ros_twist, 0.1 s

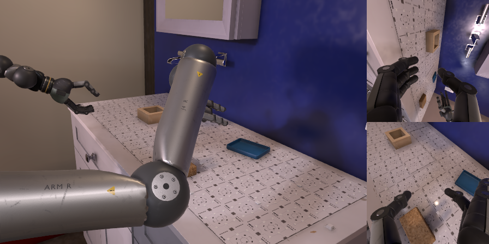R 695 28 1020, 45 59 -67, 84 -54 10, 70, tips 0 -44 143, 23 101 130, 0 43 145, -23 103 129. L 514 421 1004, 89 -15 -43, 43 -7 90, 40, tips 0 30 145, 23 -28 146, 0 -28 147, -23 -28 146. Camera 227 -668 1311, 51 79 -34, 85 -53 3

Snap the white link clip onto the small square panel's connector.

finished: true
